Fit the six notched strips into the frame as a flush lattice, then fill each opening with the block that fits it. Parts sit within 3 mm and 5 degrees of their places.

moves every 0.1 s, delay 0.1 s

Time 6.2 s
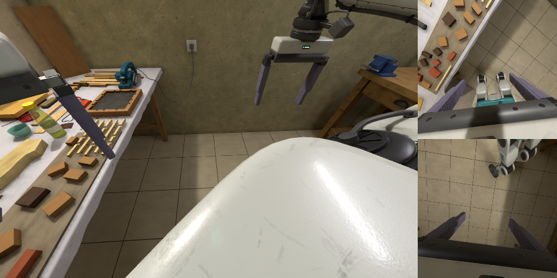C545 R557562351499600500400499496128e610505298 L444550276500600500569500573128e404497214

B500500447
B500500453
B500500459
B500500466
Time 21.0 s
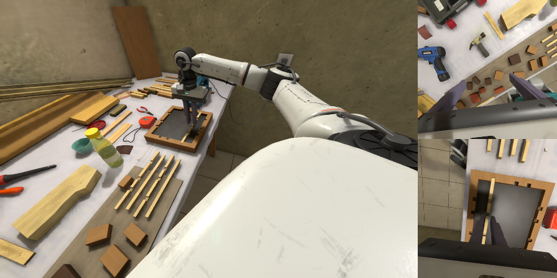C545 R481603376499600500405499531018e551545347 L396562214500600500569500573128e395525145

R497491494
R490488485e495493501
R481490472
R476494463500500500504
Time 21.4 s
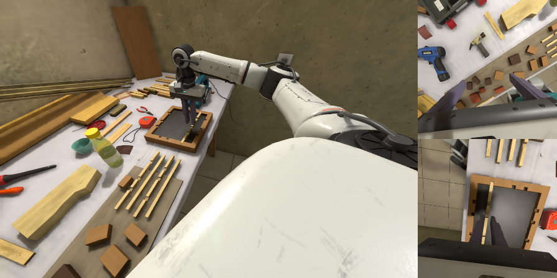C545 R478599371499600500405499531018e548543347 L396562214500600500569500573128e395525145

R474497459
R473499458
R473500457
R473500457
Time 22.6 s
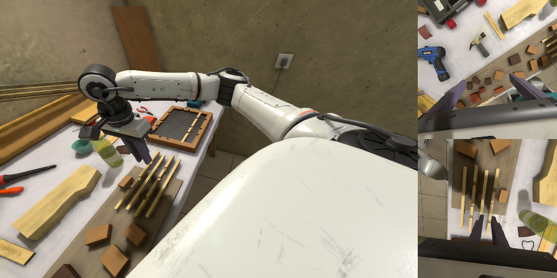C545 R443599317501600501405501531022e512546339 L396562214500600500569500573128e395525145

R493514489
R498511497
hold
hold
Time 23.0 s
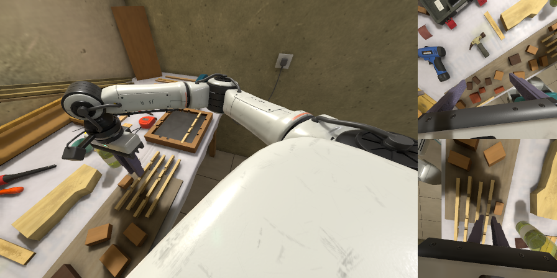C545 R440605312501600500405501531022e510548338 L396562214500600500569500573128e395525145

hold
hold
R501510501
R502518502500499500500
R502518502
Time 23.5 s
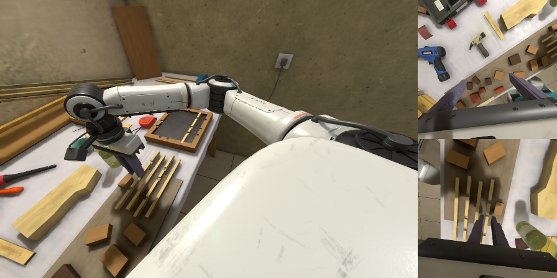C545 R441608313501600500405500531022e510550338 L396562214500600500569500573128e395525145

R500513501
R500507500
hold
hold
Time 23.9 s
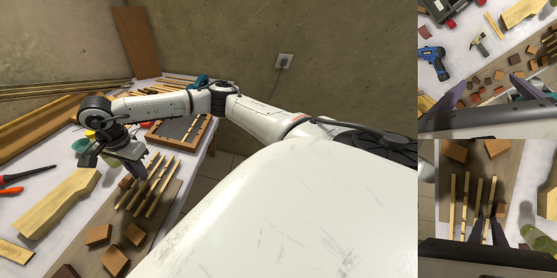C545 R441612313500600500405500530022e511551338 L396562214500600500569500573128e395525145

R500500500500500500478
hold
hold
hold
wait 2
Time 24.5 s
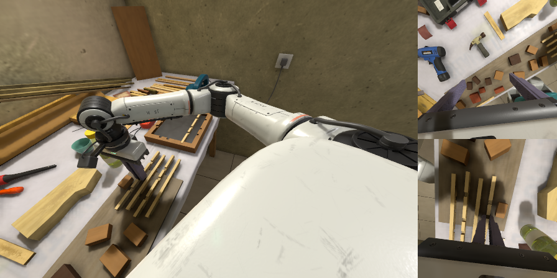C545 R441612313500600500405500530009e511551338 L396562214500600500569500573128e395525145

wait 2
R500491500
R500481502
R502473512
R506470524
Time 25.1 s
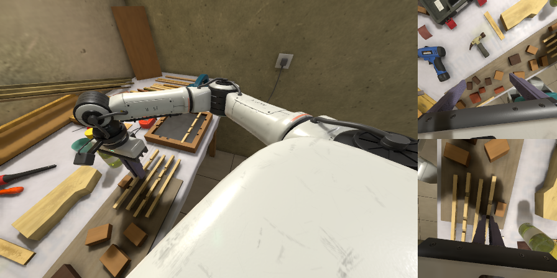C545 R441607314500600500405500530009e511548339 L396562214500600500569500573128e395525145

R509476537
R511487547
R511494551
R511498552
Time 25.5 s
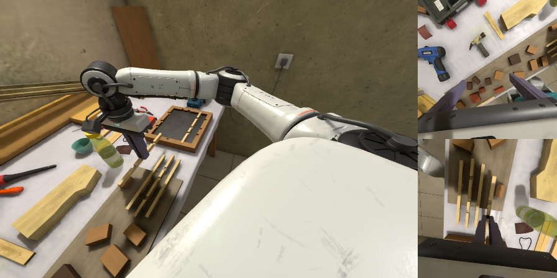C545 R445598331500600500405500530009e519543342 L396562214500600500569500573128e395525145

R512499552
R512500552
R511500551
R511500551
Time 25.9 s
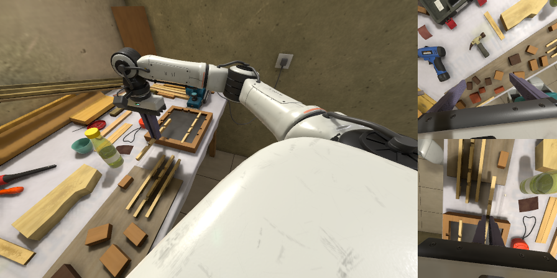C545 R450598354501600500405501530009e524542344 L396562214500600500569500573128e395525145

R511500551
R511501550
R510504546
R508508539
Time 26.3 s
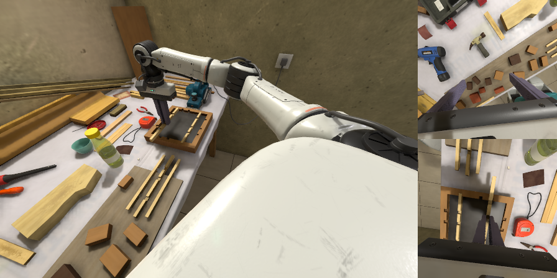C545 R455598376500600499405501530009e522540344 L396562214500600500569500573128e395525145

R504512523
R501513508
R500509501
hold
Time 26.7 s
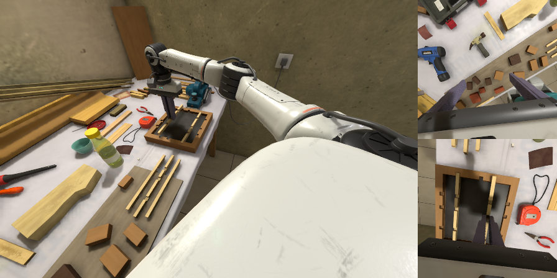C545 R457603384501600500405500530009e520541343 L396562214500600500569500573128e395525145

hold
hold
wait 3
R500501500500501501500
R500503501
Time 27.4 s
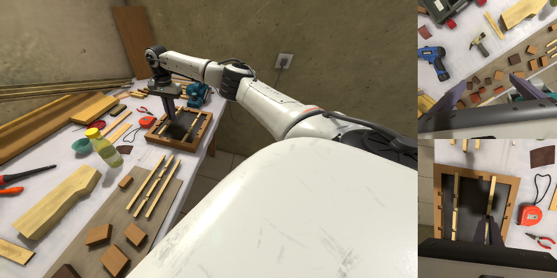C545 R457603384500600500405500530009e520541343 L396562214500600500569500573128e395525145

R500504501
R499504500
R499504500
R500505500
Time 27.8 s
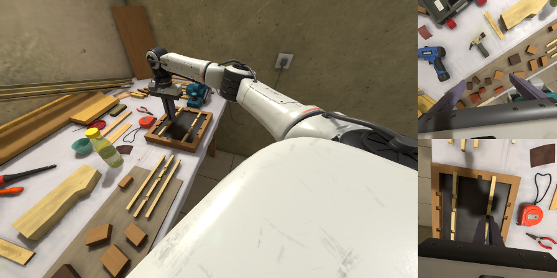C545 R457605384500600500405500531009e520542343 L396562214500600500569500573128e395525145

R501505500
R500506500
R500507500
R500505500
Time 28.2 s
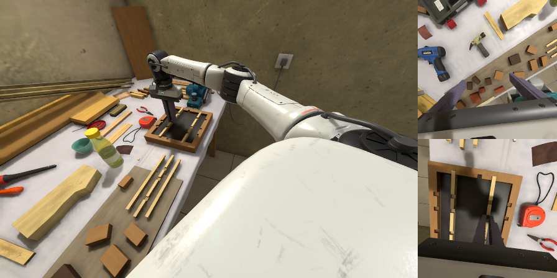C545 R457607384500600500405500531009e520543343 L396562214500600500569500573128e395525145

R500504500
R500504500
hold
hold
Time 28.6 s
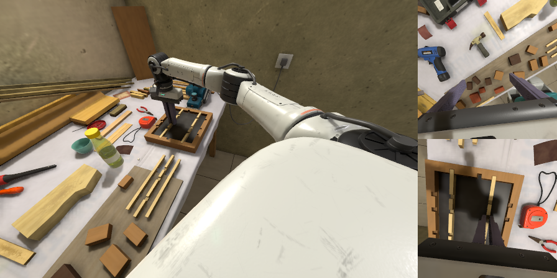C545 R457609384500600500405500531009e520544343 L396562214500600500569500573128e395525145

R500501500500500500510
R500501500500500500509
hold
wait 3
R500494500
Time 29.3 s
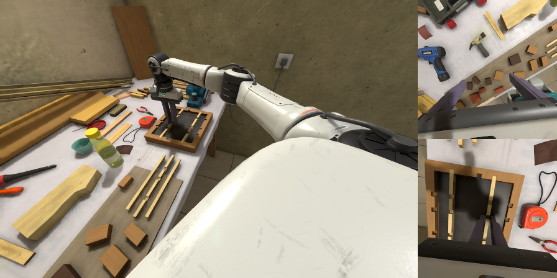C545 R457609384500600500405500531018e520544343 L396562214500600500569500573128e395525145

R500483500
R500481500
R500490500
hold
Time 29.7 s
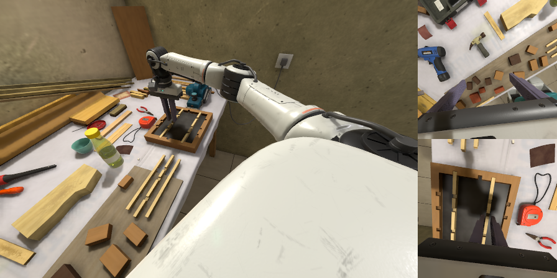C545 R457603384500600500405499531018e520541343 L396562214500600500569500573128e395525145

hold
R500494495
R500488488
R500488474
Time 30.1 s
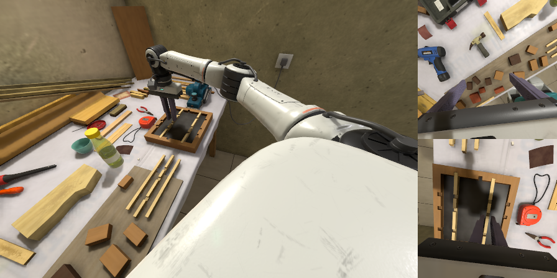C545 R457601383500600500405499531018e522540344 L396562214500600500569500573128e395525145

R500492460500500500504
R500496452
R500498449
R500500448
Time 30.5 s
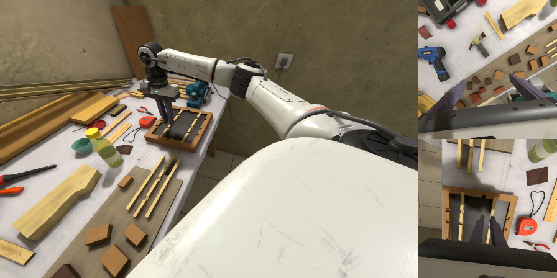C545 R457598365499600501405499531022e530542346 L396562214500600500569500573128e395525145

R500501447
R500501447
R499500448
R499500448
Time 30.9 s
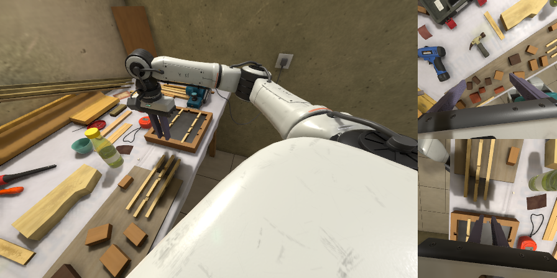C545 R457598343499600502405499531022e531544346 L396562214500600500569500573128e395525145

R499501448
R500501448498500499500
R500502449
R499507455
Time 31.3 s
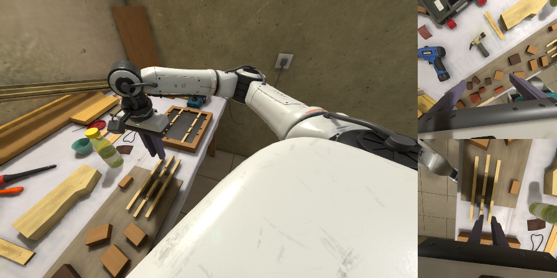C545 R456598320500600501405500531022e525545344 L396562214500600500569500573128e395525145

R499512463
R500514479
R500513492
R500508499
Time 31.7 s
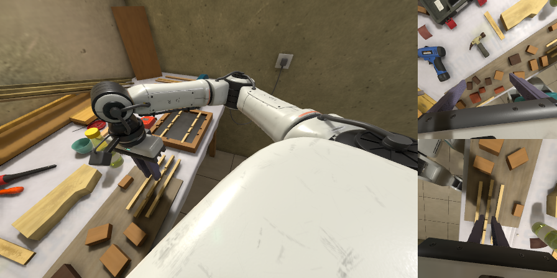C545 R456603307500600500405500531022e521549343 L396562214500600500569500572128e395525145

hold
hold
hold
R501509502
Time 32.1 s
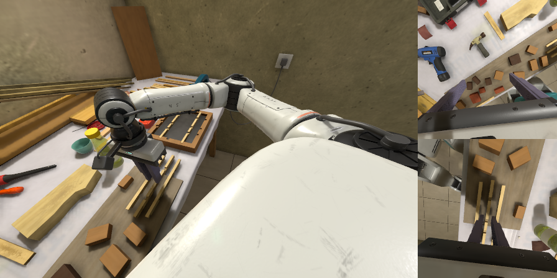C545 R456605307500600500405500531022e521549343 L396562214500600500569500573128e395525145

R502518503500499500500
R502518502
R500513501
R500507500
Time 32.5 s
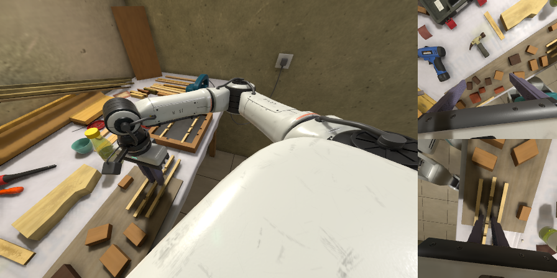C545 R457612308500600500405500530022e523552342 L396562214500600500569500573128e395525145

R500503500
hold
hold
R500500500500500500478
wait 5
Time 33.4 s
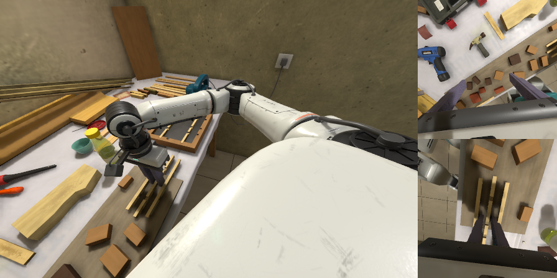C545 R457612308500600500405500530022e523552342 L396562214500600500569500573128e395525145

hold
hold
hold
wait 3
R500491500
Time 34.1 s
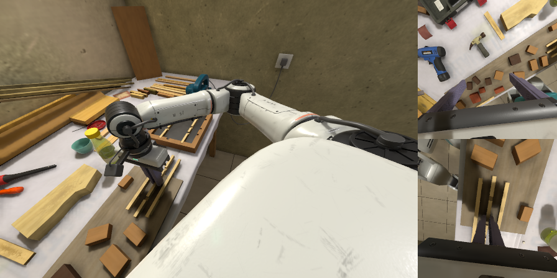C545 R457612308500600500405500530009e523552342 L396562214500600500569500573128e395525145

R500481501500501500500
R501474507500509500500
R502472515500518500500
R503479521500525500500
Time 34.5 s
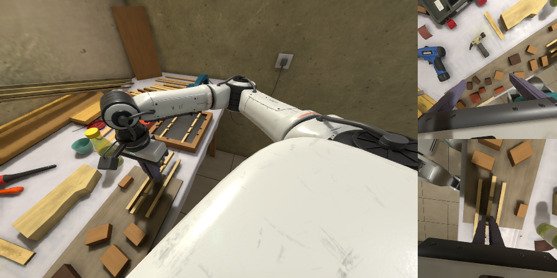C545 R457604310500600500408500539009e524548344 L396562214500600500569500573128e395525145

R503488523500529500500
R503493524500530500500
R502495525500530500500
R503497525501530500500
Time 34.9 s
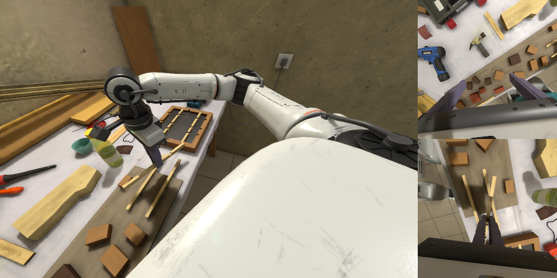C545 R458598320500600499433500574009e528546345 L396562214500600500569500573128e395525145

R503498525501530500500
R503499525500530500500
R503500525500530500500
R503500525501530500500
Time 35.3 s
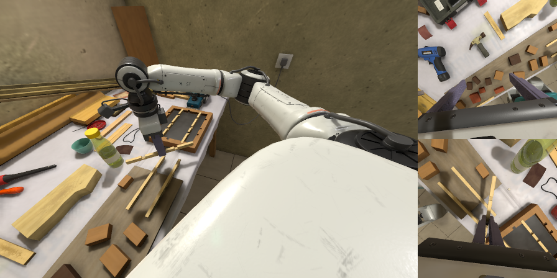C545 R460598331500600500473500596009e532546346 L396562214500600500569500573128e395525145

R503500524501530500500
R503500524500530500500
R503500525500530500500
R503500525500530500500
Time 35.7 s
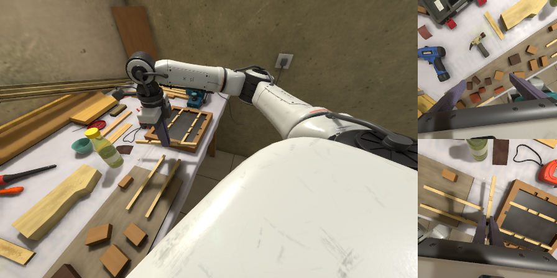C545 R461598342500600500519500598009e535546346 L396562214500600500569500573128e395525145

R503500525501530500500
R503500524501530500500
R503500524501530501500
R503500525500530501500e502495501
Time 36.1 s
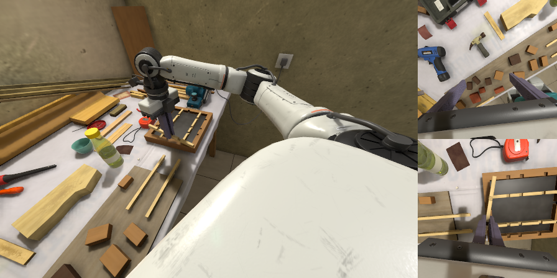C545 R462598353500600500561500579009e536545346 L396562214500600500569500573128e395525145

R503500525500530500500
R502499525501530500500
R502500524501530500500
R503500524500530500500
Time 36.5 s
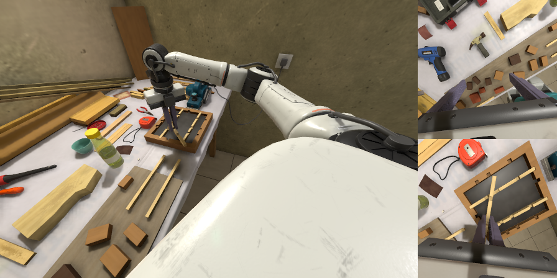C545 R464598364500600500590500544009e536544346 L396562214500600500569500573128e395525145

R503500524500530500500
R503501525501530500500
R503502525501530500500
R503504522500527500500
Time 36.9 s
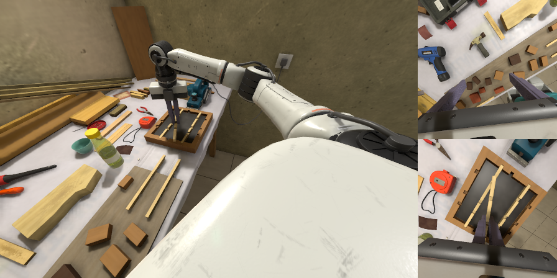C545 R465598375500600500600500499009e533544346 L396562214500600500569500573128e395525145

R502507519501523500500
R501511512501514500500
R501513505500506500500
R500509501
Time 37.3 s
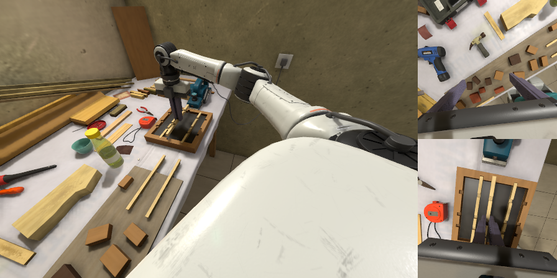C545 R466602381500600500596500470009e531545346 L396562214500600500569500573128e395525145

hold
hold
hold
hold
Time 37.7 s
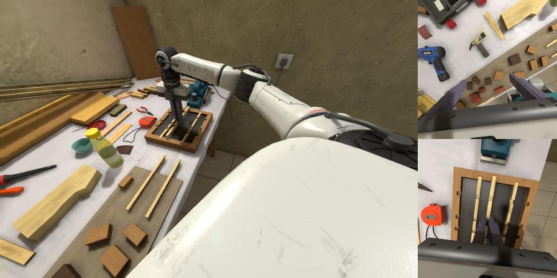C545 R466604381500600500595500470009e531545346 L396562214500600500569500573128e395525145

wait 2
R500501499
R500502499
R499503499
R499503500
R500504500
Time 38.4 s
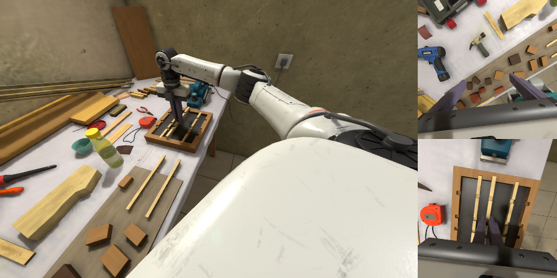C545 R466605381500600500595500470009e531546346 L396562214500600500569500573128e395525145

R500505500
R500505500
R500505500
R501506500500500499500
